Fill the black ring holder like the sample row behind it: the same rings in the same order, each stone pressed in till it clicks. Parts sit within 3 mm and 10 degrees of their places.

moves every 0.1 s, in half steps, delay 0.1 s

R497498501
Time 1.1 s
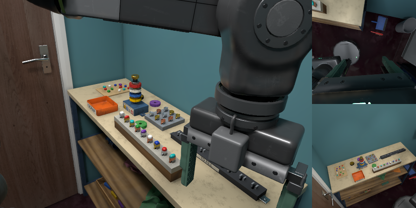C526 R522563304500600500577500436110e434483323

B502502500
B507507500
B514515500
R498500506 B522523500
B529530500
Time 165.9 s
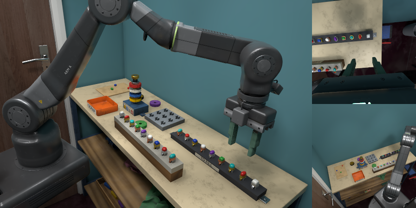C526 R555593376500600500558500419050e471508406

hold
hold
hold
hold
hold
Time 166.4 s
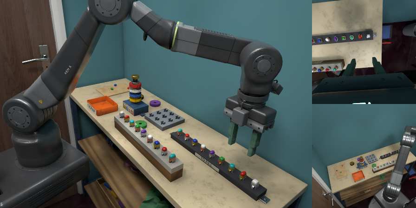C526 R555593376500600500558500419050e472508406

hold
hold
hold
hold
hold
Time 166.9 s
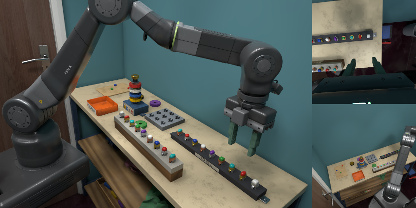C526 R555593376500600500558500419050e472508406

done
